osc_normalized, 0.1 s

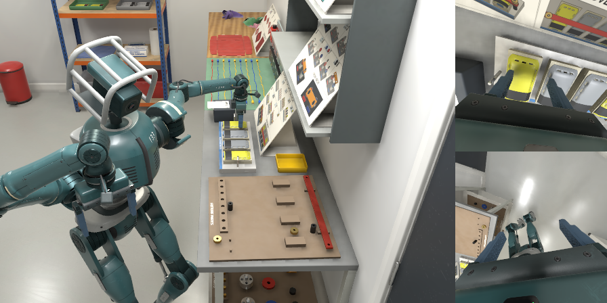R 349 -305 402, 0 0 -100, -30 -95 0, 110. L 18 736 81, 0 0 -100, 62 -78 0, 70. Base. Camera 998 -727 1094, -48 67 -56, 81 59 1

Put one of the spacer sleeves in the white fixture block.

[0.000, 0.000, 0.000, 0.000, 0.000, 0.000, -1.00, 0.086, -0.114, 0.023, -0.002, -0.005, 0.045, -0.17, 0.000, 0.000, 0.000]
